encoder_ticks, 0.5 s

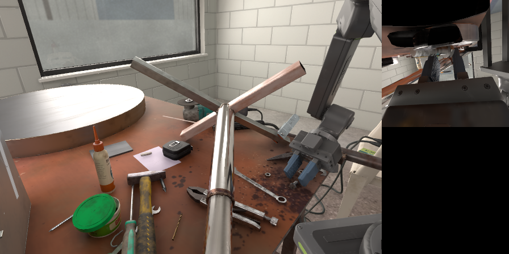R joints 20 57 97 34 75 18, 317 -53 806, -37 72 -59, -89 -46 0, 26. Camera -97 231 1133, 91 -8 -40, -11 -99 -4
2278,2696,3151,2439,2898,2249,26

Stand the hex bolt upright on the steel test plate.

2280,2705,3148,2443,2893,2248,0
